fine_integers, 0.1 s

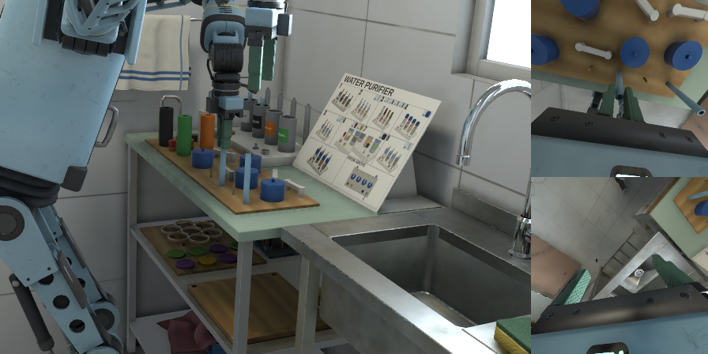R 334 -371 353, -1 0 -100, 42 91 0, 110. L 367 92 119, 0 -1 -100, 21 -98 1, 16. Base. Camera 25 -1581 543, 25 93 -28, 97 -24 6
33371,-37071,35277,-6782,-30621,19,11000,36686,9193,11883,31146,3291,42,1614,0,0,0

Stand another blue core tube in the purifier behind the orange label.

33368,-37080,35281,-6782,-30623,22,11000,36686,9188,11904,31137,3302,54,15,-1,0,0
